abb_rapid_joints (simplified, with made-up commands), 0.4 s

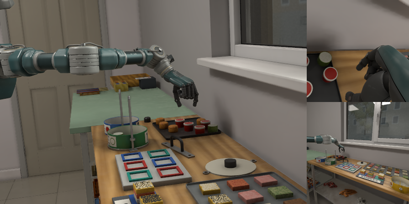R joints 97 84 -100 82 51 -75 85, 487 -646 976, 8 -5 -100, 19 -98 6, 31, tips 15 15 124, 15 79 125, 6 43 74, -10 40 66, -22 39 59. Torso joints 682. Base. Camera -722 -1538 1272, 74 65 -18, 65 -76 -7
MoveAbsJ [96.6,83.9,-100.3,82.0,51.1,-75.4,84.8], v10, fine, tool0;
g_MoveTo 30.7;
Set_thumb [14.9,15.1,124.2];
Set_index [15.1,78.5,125.5];
Set_middle [6.5,43.1,74.2];
Set_ring [-9.5,39.9,65.7];
Set_little [-21.7,39.3,59.2];
Set_torso [682.3];
Set_base [0.0,0.0,0.0];

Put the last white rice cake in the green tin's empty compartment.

MoveAbsJ [90.5,67.3,-104.2,51.8,59.2,-59.3,78.3], v400, fine, tool0;
g_MoveTo 31.0;
Set_thumb [15.1,15.3,124.2];
Set_index [15.1,78.2,125.5];
Set_middle [6.5,43.1,73.7];
Set_ring [-9.5,39.8,65.7];
Set_little [-21.5,39.2,59.2];
Set_torso [685.0];
